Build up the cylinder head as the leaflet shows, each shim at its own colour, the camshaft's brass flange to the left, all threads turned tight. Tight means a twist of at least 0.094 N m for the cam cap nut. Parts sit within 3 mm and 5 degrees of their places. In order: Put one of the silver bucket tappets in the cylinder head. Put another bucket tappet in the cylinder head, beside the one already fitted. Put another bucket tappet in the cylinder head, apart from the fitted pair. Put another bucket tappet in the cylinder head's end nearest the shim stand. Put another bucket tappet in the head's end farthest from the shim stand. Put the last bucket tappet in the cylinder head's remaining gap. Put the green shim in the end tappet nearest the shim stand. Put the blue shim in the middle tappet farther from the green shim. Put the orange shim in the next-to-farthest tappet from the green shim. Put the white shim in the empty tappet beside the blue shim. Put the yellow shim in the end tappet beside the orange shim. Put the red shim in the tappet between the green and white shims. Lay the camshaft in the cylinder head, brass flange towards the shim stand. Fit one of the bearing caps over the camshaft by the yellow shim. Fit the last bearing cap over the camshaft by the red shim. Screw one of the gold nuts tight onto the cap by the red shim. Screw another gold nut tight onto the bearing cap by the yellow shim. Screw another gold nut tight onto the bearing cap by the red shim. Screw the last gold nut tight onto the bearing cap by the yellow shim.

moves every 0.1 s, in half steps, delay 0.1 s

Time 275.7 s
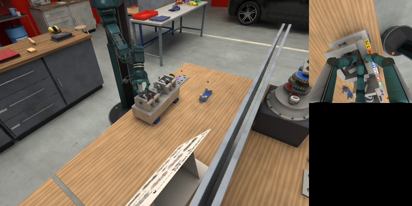C541 R470655457500600500494500600026t500481652i522513654m484509652e441628528

R477500534i494496498m499500500
R459500506i498499500
R454504478t500505499
R463506460t500508498
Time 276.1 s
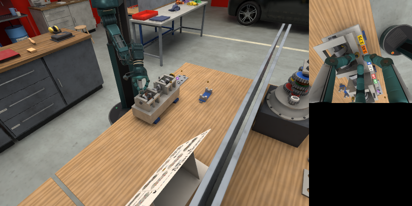C541 R466654461500600499493501600025t500475654i516509652m484509652e438632529

R500500460m500500501
R531498469t500501500
R543500490t500499500m508495498
R537502515m506497498
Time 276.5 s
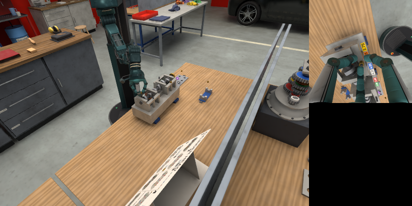C541 R467655455500600500494500600022t500482652i516509653m481511654e440625525

R509500531m502499499
R493500534i495497498
R487498515i495497497m499501500
R490500495500498500500i498499499
